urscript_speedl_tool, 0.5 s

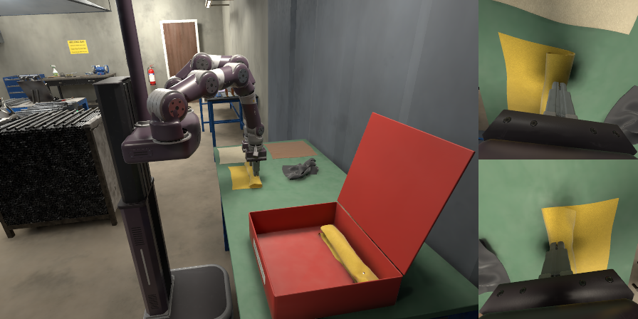R 56 587 1180, -1 100 0, -99 -1 -13, 2. L 41 587 1298, -1 100 0, 99 1 13, 2. Base. Camera 631, -2 40 92, 100 4 0

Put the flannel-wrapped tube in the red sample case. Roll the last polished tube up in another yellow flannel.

speedl(in_tool([0.001, 0.035, -0.001, 0.00, 0.00, 0.00]), a=5) # right
rq_move(238) # right
speedl(in_tool([0.000, -0.035, 0.001, 0.00, 0.00, 0.00]), a=5) # left
rq_move(239) # left
set_base([0.000, 0.000, 0.000])
